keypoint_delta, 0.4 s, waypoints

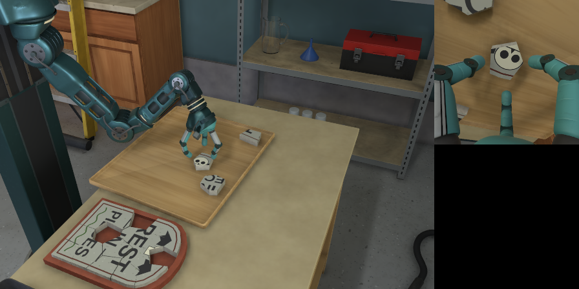R -62 835 1122, -1 100 0, -80 0 60, 72, tips 0 -45 153, 39 22 152, -38 22 152. Base. Camera 899, -1 59 81, 100 2 0

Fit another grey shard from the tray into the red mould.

R500531500507499497500500502t500500500i500500500m500500500 B500500500
